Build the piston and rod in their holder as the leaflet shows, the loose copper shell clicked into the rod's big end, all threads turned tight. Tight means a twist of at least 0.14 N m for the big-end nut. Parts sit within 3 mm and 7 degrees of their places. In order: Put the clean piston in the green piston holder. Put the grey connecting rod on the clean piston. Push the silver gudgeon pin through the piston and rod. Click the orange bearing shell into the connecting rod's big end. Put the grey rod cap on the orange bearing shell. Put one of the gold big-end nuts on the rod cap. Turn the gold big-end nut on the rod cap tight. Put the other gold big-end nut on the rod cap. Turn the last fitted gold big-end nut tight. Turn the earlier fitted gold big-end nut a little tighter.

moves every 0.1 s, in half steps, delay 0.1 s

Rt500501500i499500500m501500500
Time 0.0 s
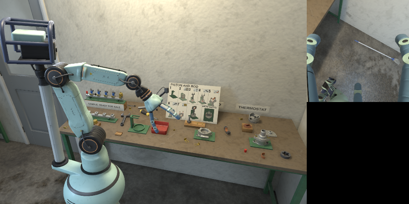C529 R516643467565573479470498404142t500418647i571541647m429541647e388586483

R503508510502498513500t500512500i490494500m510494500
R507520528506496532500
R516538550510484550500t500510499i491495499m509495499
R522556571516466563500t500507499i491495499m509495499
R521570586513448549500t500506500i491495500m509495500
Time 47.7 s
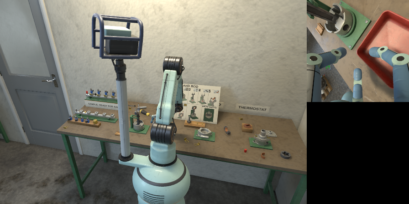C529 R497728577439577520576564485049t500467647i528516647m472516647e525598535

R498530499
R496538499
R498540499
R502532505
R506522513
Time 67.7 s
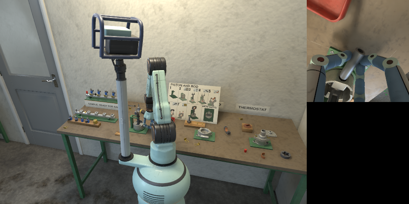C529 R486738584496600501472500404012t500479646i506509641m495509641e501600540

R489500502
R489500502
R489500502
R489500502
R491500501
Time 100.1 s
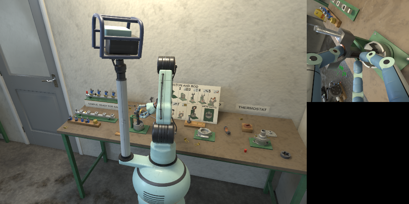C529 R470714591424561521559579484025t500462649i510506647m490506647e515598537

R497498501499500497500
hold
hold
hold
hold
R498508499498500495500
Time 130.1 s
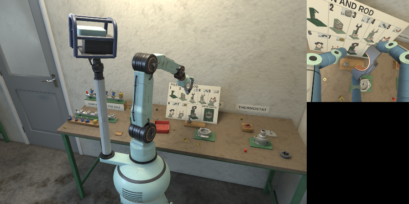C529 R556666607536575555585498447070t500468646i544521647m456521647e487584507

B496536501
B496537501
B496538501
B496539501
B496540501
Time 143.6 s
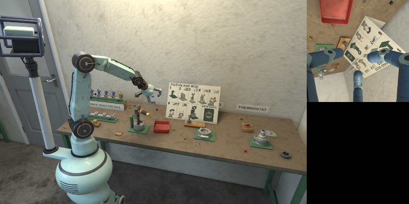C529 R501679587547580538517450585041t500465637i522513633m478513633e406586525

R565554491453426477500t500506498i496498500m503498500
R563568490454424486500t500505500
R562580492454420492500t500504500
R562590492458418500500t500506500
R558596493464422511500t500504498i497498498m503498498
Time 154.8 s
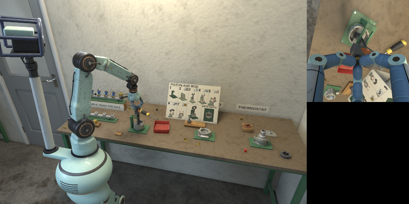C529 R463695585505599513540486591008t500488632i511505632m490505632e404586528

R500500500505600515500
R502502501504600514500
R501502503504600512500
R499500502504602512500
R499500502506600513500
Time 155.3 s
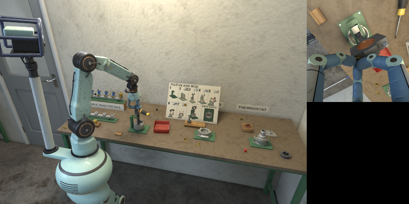C529 R463695585505599512598493519003t500488632i505503628m490505631e404586528

R501500503505600515500t500506497i499499500m505496497
R501500503505602515500
R501500503504602512500
R501500503504600512500
R501500503504600512500
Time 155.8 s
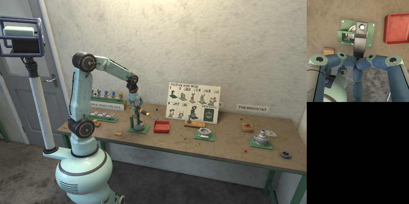C529 R463695585505599513572505430003t500489633i505503628m490505632e404586528

R503500503504602512500
R501500503506602513500t500505496i498498499m506494496
R502500501506600513500
R502500501504600514500t500503498i497498499m508496495
R501500503504600514500t500503499m507497496
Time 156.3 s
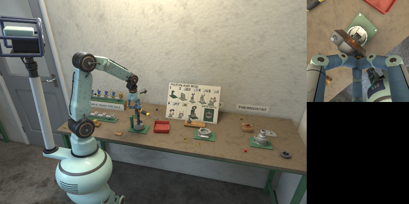C529 R463695585505599513483514402000t500491631i505503629m491503631e404586528

R501500503505582510500
R500502500502540505500t500504498m506498496
Rt500499502i502501503m500501502
Rt500503502i499499503m504499502
R500500500500500500500t500504501
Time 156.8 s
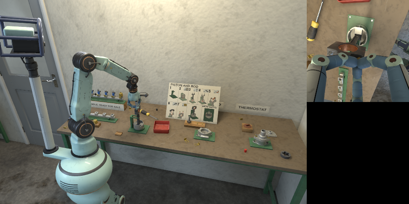C529 R463695585505599513440513421000t500491632i506504631m493503631e404586528

Rt500501499i500500501m501501500
Rt500504497i496497497m505498497
Rt500507495i493496495m508496495
Rt500508495i492495494m509496494
Ri492495495
Rt500504496i495496496m505497495
Rt500498498i502500498m499501498
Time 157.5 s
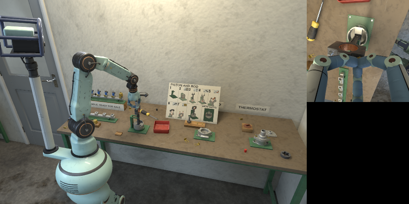C529 R463695585505599513440514421000t500493633i505504632m494503632e404586528

Rt500492499i508503500m493504500
Rt500492500i509505501m492505501
hold
Ri505503502
Ri504502502
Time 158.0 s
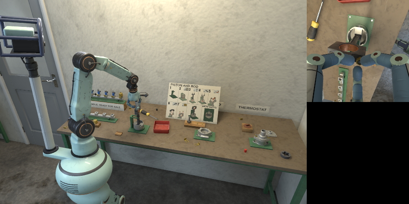C529 R463695585505599513440513421015t500484632i513507631m486507632e404586528

hold
R500502500504500499500i501501501m501500500
R500502500509500499500i499500500
R501504498511500498500
R501506496512498496500
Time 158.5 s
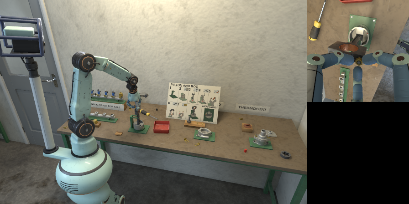C529 R463696585506598517440517422017t500484632i515509633m486508632e404586527

R501504498508468490500
R500502500498424482500
R500500500493400476500
R500500500493394476500
R500500500494394475500
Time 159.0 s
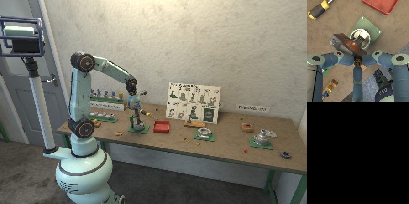C529 R463696585507597522495523403016t500484632i515508633m486508632e403585525

R500500500492394474500
R500500500492392474500
R500500500492394476500
R500500500492394476500
R500500500492392474500
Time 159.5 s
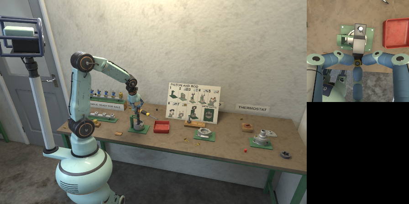C529 R463696585508597522584506446016t500484632i515508633m486508632e403585525

R500500500494394475500
R500500500493394476500
R500500500492394476500
R500500500492394474500
R500500500492394474500
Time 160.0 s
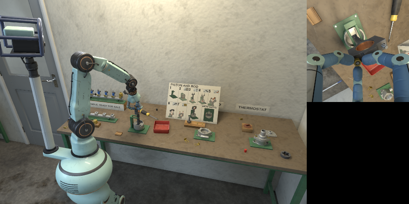C529 R463696585508597523589483543016t500484632i515508633m486508632e403585525

R500500500492394476500
R500500500492392476500
R500500500492394474500
R500500500492394474500
R500500500492392476500
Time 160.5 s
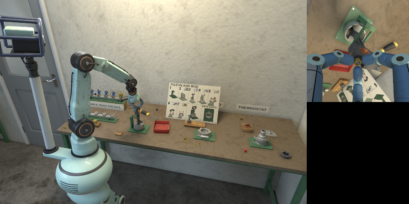C529 R463696585508597523506477597016t500484632i515508633m486508632e402585525

R500500500492394476500
R500500500494394475500
R500500500494394475500
R500500500492394474500
R500500500492392474500
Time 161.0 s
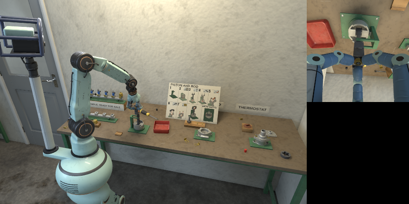C529 R463696585507597523417493556016t500484632i515508633m486508632e402585525

R500500500492394476500
R500500500492394476500
R499500502492402476500
R499500502495440483500
hold
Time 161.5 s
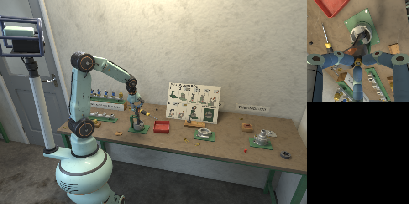C529 R463696585508597522407515465016t500484632i515508633m486508632e403585526

R498500499500498500500
hold
R500500500
R501498498
hold
R501498498
hold
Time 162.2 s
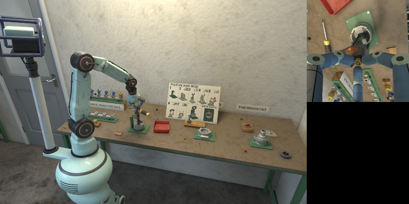C529 R463696585508597522409516462016t500484632i515508633m486508632e402585525

hold
Rt500502500i498499500m502499500
Rt500505500i496498500m504498500
Ri496498500m504498500
Rt500504500i496497500m504498500
Rt500504500i496497500m500501500
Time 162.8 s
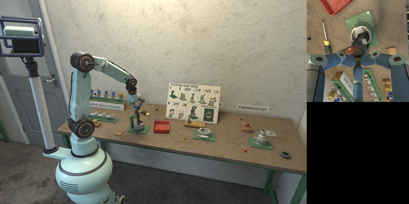C529 R463696585508597522409516462009t500488632i511507633m489506633e402585525

Rt500501499i497498498m503498498
Rt500502497i495497495m505497496
hold
Rt500503498
R501500498t500504498i494497496m506497497
R501500498500502500500t500505497m506497496
R501502498502530507500i493496495m507497495
R501502498505572517500t500506496m508496495
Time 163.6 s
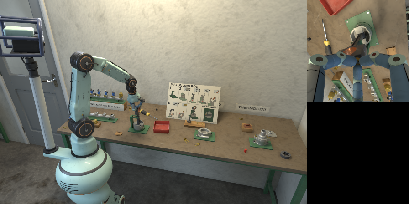C529 R463696585508597522408516463008t500488632i511506632m490506632e402585525

R500502500507596522500i492496494m509495494
R500500500508602524500i491495494
R500502500508602524500t500507495i490495493m510494492
R500502500507602524500i490494492m511494491
R500502500507602524500i489494492m511493491
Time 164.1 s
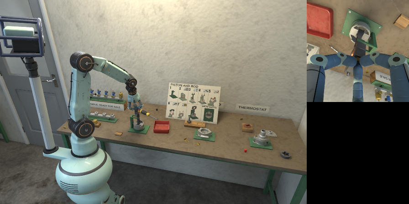C529 R463696584508597522410497544007t500489632i511506632m490506633e402585525

R499502502508602524500t500508495i488493491m512492490
R500500500508602524500m512492489
R500500500507602524500
R502500501507602524500
R500500500508602524500
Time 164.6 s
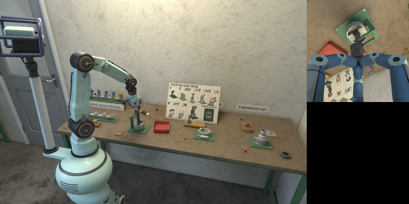C529 R463696584508597522488479597007t500489631i511506633m490506633e402585525

R500500500508602524500
R500500500508602524500
R500502500507602524500
R500502500507602524500
R500500500509602522500i487493489
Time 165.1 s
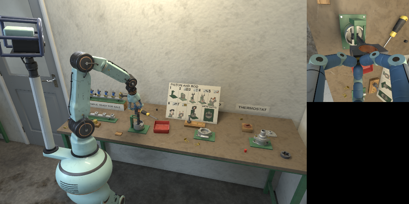C529 R463696584508597522576480561007t500489631i511506633m490506632e402585525

R500502500509602522500
R500502500508602524500
R500502500508602524500
R502500501507602524500t500508495m511492492
R502500501507602524500
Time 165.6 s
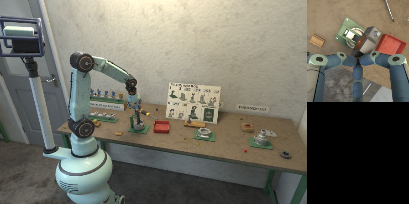C529 R463696584508597522595499470007t500489632i511506633m491506631e402585525

R499500502508602524500
R499500502508602524500
R500500500507600522500t500509493i486495488m510493492
R500502500507602524500
R500502500508602524500
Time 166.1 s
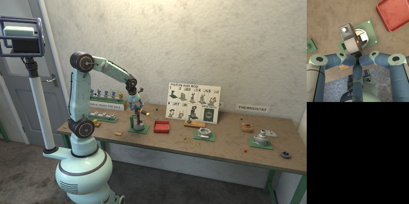C529 R463696584508597522527519406007t500488633i511505633m491505631e402585525

R500500500508604524500
R500500500507602524500
R500500500507600524500i487496491m510494493
R500500500505572517500
R500500500502530507500
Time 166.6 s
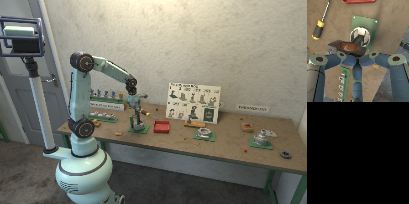C529 R463696584508597522435521427007t500488633i511505631m490505632e402585525

Rt500508494i490497494m509495494
Rt500507494i491498495m507496495
Rt500506495i492498496
Rt500503498i496499498m503498498
Rt500499500i501500500m499500500
Rt500497500i502501500m498501500
R500500500503498499500t500496500i504502500m497502500
R500500500501470492500i502501500m497502500
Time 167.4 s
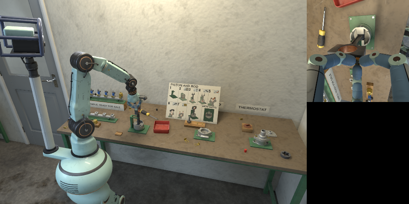C529 R463696584508597522425520437010t500486633i511506631m488505632e402585525

R500500500495430483500t500498500i501501500
R500500500493406478500m499501500
R502500501492398476500t500500499i501501501m500501500
R500500500493398476500
R500502500493400476500m500501500
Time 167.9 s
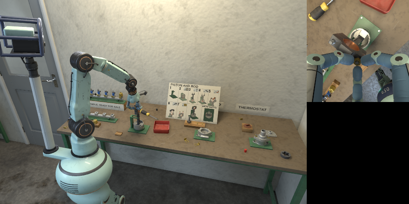C529 R463696584508597522491523403015t500484633i513507632m486507632e402585525

R500500500493400476500
R500500500493400476500
R500500500493400476500
R500500500493398476500
R500500500493398476500
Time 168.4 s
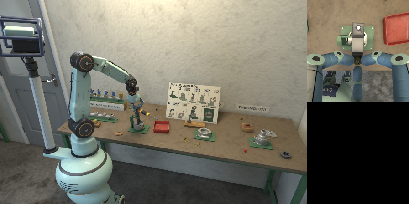C529 R463696584507597523578509438016t500484632i514507632m486508632e402585525

R500500500493400476500
R500500500493400476500
R500500500492398476500
R500500500492400476500
R500500500493400476500
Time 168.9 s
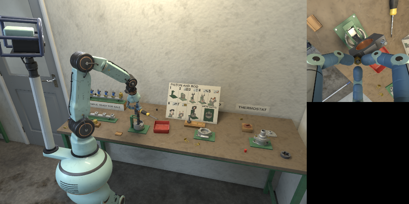C529 R463696584507597522595487528016t500484632i514507632m486508633e402585525

R500500500493400476500
R500500500493398476500
R500500500493400476500
R500500500493400476500
R500500500492398476500
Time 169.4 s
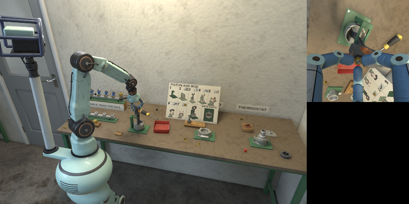C529 R463696584507597522527476593016t500484632i514507632m486508633e402585525

R500500500492400476500
R500500500493400476500
R500500500493398476500
R500500500493400476500
R500500500493400476500
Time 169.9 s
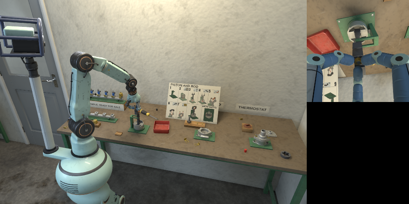C529 R463696584507597522435488575016t500484632i514507632m486508633e402585525

R500500500492400476500
R500500500492398474500
R500500500493398476500
R500500500493402476500
R500502500495430483500
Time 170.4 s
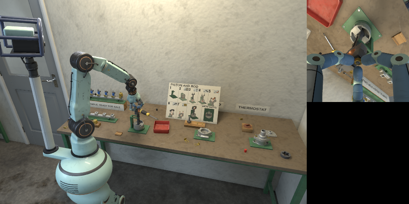C529 R463696584508597522401510489016t500484632i514507632m486508633e402585525

R500502500498470493500
R500502500
hold
hold
Rt500502500i498499500m502499500
Rt500505500i496498500m504498500
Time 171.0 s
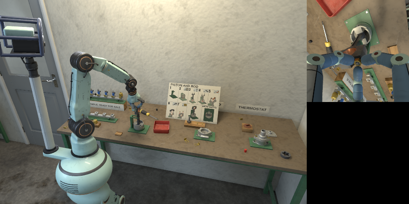C529 R463696584508597523407515468016t500484632i514507632m486508633e402585525

Ri496498500
Rt500505500i496498500m504497500
Rt500500499i499500499m502499499
Rt500503497i495497496m505497496
hold
R501502498
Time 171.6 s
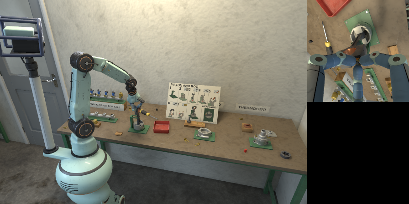C529 R463696584508597523407515468009t500488632i511506633m489506633e402585525

Ri494497496m506497496
Rt500504497i493496495m507496495
R501500498t500505497
R501500498502530507500i492496494m508496494
R500500500505572517500t500506496i492495494m509495493
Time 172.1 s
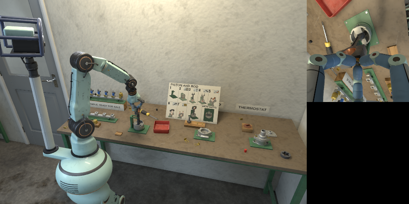C529 R463696584508597522406515471009t500488632i511506632m488506633e402585525

R500500500507594522500i491495493m510495492
R500500500508600524500
R500500500508600524500t500507496i490493492m512494491
R500500500508600524500
R500500500508600524500t500507496i489492491m514493489
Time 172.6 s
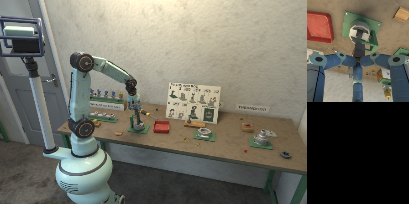C529 R463696584508597523418494556009t500489631i510507632m488506633e402585525

R500500500507600524500
R500500500506600525500
R500500500508602524500
R500500500508602524500
R500500500508600524500
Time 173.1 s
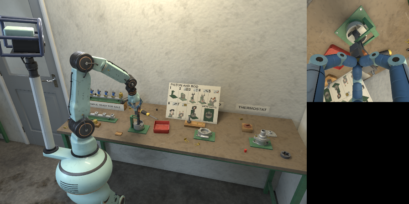C529 R463696584508597523502477597007t500489631i510506632m488505633e402585525

R500500500508602524500
R500500500508602524500
R500500500508600524500i488493489m514495489
R500502500508600524500
R500502500508602526500
